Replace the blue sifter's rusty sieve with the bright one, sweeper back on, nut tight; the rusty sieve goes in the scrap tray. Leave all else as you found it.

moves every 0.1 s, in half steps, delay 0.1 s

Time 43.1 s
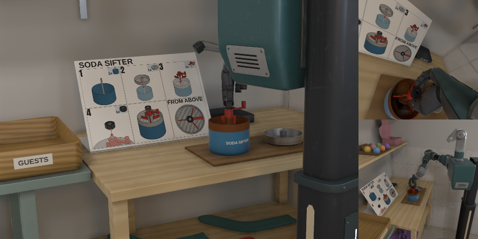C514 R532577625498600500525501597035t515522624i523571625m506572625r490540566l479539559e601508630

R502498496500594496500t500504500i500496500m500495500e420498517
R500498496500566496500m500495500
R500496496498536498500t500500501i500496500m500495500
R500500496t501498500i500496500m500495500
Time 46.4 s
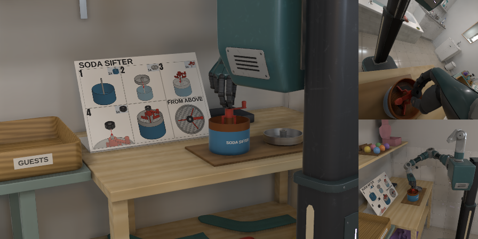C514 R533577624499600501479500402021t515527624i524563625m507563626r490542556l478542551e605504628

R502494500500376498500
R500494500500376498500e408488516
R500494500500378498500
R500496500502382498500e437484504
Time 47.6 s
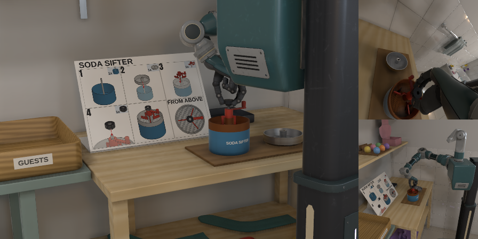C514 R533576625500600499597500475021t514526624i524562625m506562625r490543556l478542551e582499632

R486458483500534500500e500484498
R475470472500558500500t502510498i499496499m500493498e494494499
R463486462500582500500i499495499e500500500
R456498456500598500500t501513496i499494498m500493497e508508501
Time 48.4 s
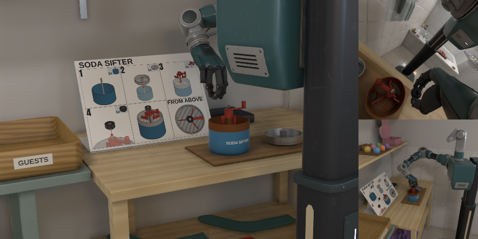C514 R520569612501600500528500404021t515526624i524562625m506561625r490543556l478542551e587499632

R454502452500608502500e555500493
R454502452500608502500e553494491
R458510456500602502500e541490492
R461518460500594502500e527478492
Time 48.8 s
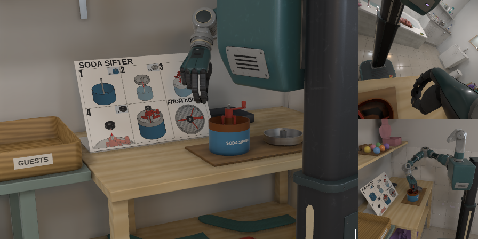C514 R510570603501600500454501411021t515526624i524562625m506561625r490543556l478542551e595497630

R471528469500578504500
R482538478500556504500
R491542487500542502500
R493546489502538500500
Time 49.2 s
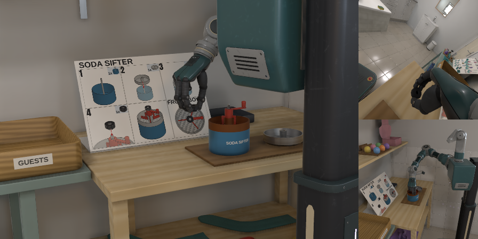C514 R505576598500600500417500444021t515526624i524562625m506561625r490543556l478542551e595493630

R495546489502538500500t502516496e466480501
R495550487500536500500e481522506
R499560490498534502500e513572511
R500568496500534502500t501514496i499494498m500493497
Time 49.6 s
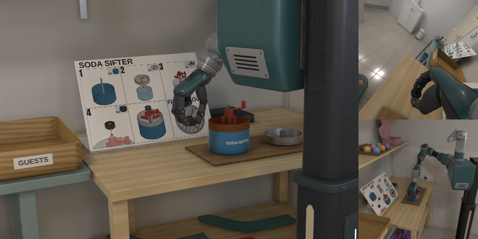C514 R504586597501600500406501467021t515526624i524562625m506561625r490543556l478542551e591497631

R500572498502536502500t501516496i499493498m500492497
R498578498502540500500
R498574498502538500500
R498558498502524500500i498493498
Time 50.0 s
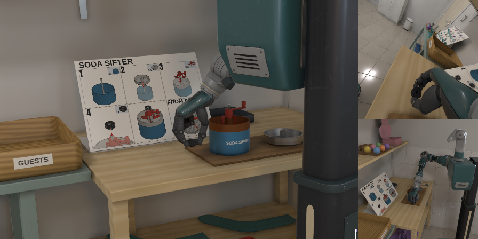C514 R504602597500600499400500493021t515526624i524562625m507561625r490543556l478542551e595519630

R498542498502512502500
R498532498t501514497i498494498m499492497
R500526498500502500500t500510498i499495499m499494498
R500512498
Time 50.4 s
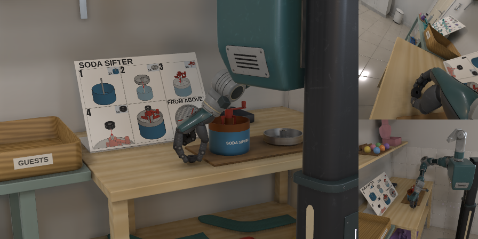C514 R504611597500600500400500501021t515526624i524562625m506561625r490543556l478542551e595526629

hold
hold
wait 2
R500500500
hold
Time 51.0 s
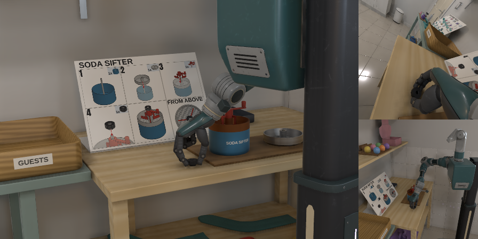C514 R504612597500600500400500501021t515525624i524562626m506561626r490543556l478542551e595526629

hold
R498498498
hold
Rt500509498i499496499m500495498
Rt500504499i500498499m500498499
Rt500499500i500501500m500501500
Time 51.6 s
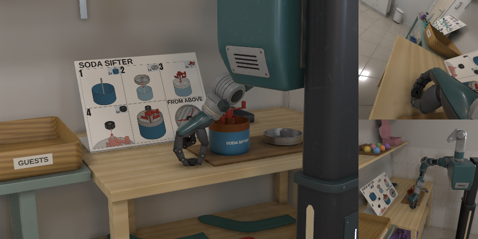C514 R504612597500600500400500501022t515525624i524562626m506561626r490543556l478542551e595526629

Rt500499500
Rt500498500i500502500m500502500
Rt500498500i500503500m500502500
Rt500498500m500503500
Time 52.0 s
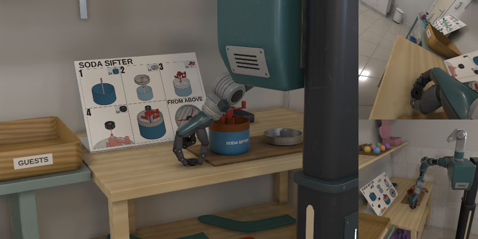C514 R504612597500600500400500501026t515523624i524564626m506563626r490543556l478542551e595526629

Rt500499500i500504500m500504500r500499502l500499501
Rt500501500m500505500r500499504l501498503
R500482498500502500500t500498500i500506500m500507500r500498507l501498506
R500456498500504500500t500499500m501505500l500500504
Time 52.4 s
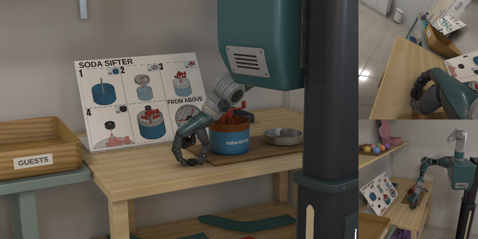C514 R504611597500600500400500502032t515522624i524569626m506569626r490541560l479540554e595526629

R500424498500508500500r500500503l500500502
R500400496500510500500r500500502l500500502
R502386498500514500500r500500502e520436504
R502380500500516498500e516436501
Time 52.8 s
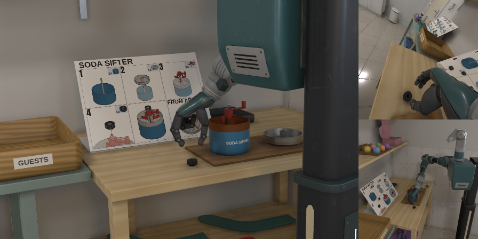C514 R504592597499600500400499509036t515521624i524572626m507572626r490541564l478540558e599516630

R509382507500522498500r500500502l500500501e526438498
R519386516500530498500l500500501
R533408529500540498500
R544434540500550500500
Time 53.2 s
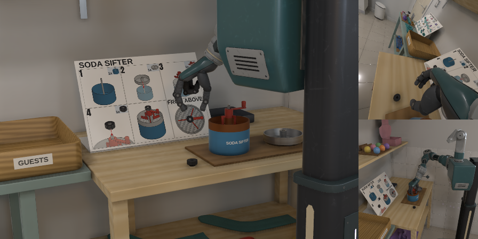C514 R508569601500600500404500529036t515521624i524572626m507572626r490541566l478540559e606505629

R559466556500562500500l501499501
R572488569500570498500
R579500576500574498500e561504469
R577506575500574498500e555504473
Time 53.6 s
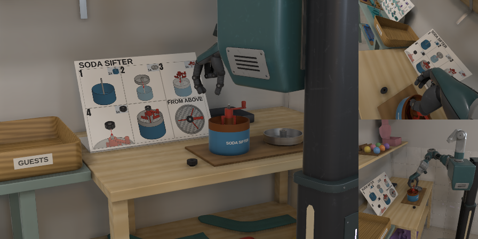C514 R522565615499600499428500570036t515521624i524572626m507572626r490541566l479539560e619505623

R563514562502562498500e536504481
R546526544502546498500
R526528522500526498500
R509524507
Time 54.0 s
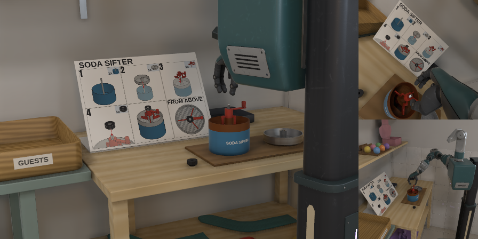C514 R532569625499600499456500590036t515521624i524572626m507572626r490541566l479539560e624507621

R500512500
R498506498502500500500
hold
R500500496
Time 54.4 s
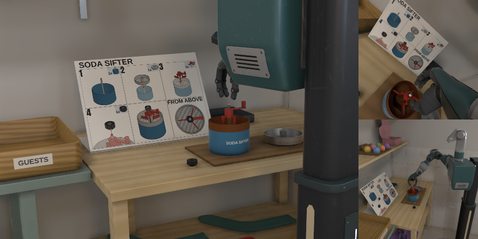C514 R532571625499600500457500590036t515521624i524572626m507572626r490541566l479539560e623507621

hold
hold
R500518498500504500500
R498536500500506500500t500503500i500496500m500496500
R498544500500506498500t500508500i500494500m500494500
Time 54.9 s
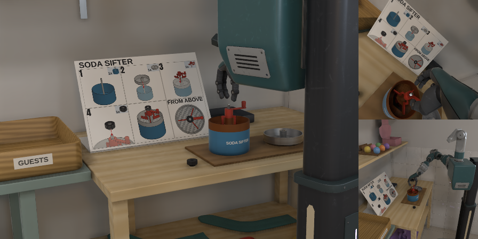C514 R533574625499600500459500591035t515522624i524572626m507571626r490541566l479539560e622509621

R498540500t500510500i500494500m500494500
R500532496500502500500t500504500i500494500m500494500
R500522496t500504500i500495500m500495500
R500514498t500502499i499498499m500498499
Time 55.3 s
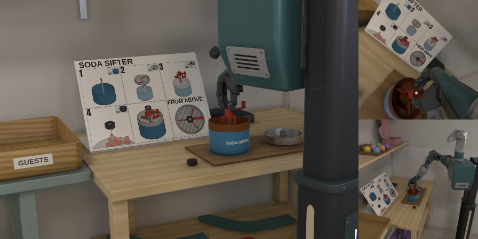C514 R533581625500600500460500592021t515528624i524564626m507563626r490541566l479539560e620511622

Rt501509498i499496499m500496498r500500498l500501498
Rt501510498i499497499r500500497l500500497
Rt501511497i500496499m499496498
Rt501512497i500495499m499496499r500500497l500500497
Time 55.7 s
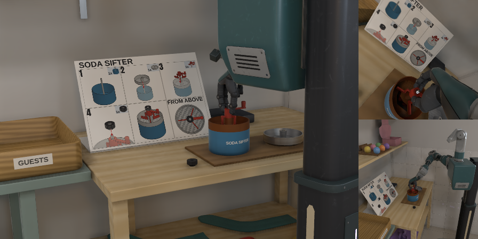C514 R533582625500600500460500592017t515530624i523562625m506562625r490541563l479539557e620512622

Rt501513496i499494498m499495498r500500497
Rt502514496m500495498l501501498
Rt502515496i499493498m500494498r500501497l501501498
Rt502516495
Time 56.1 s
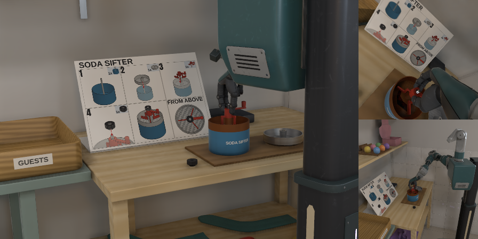C514 R533582625500600500460500592016t515530624i523562625m506561624r490541560l479540554e620512622

Rt502517495i499492498m500494498l500501498
R498494498t502518494m500493497r499501498
R498474498t502519494i498491497l500501498
R500450498
R500428498r500501498l500501499
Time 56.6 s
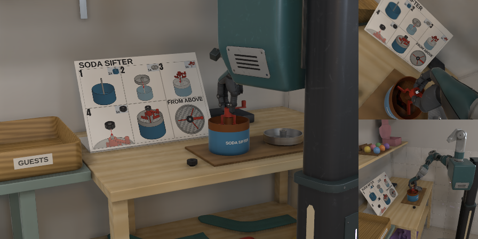C514 R532579625500600500460500592016t515531624i523562625m506561625r490542558l479541552e621510622

R498418498
R490422495e502468498
R479434492500498500500
R447456485500494500500
